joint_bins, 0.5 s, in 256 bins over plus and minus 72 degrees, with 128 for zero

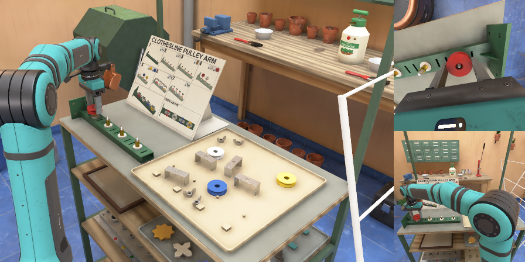R joints -55 4 97 0 79 51, 430 520 62, 0 0 -100, -7 100 0, 55. Camera -21 -685 667, 53 69 -49, 80 -61 2

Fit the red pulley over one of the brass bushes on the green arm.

128 128 130 128 126 128 101
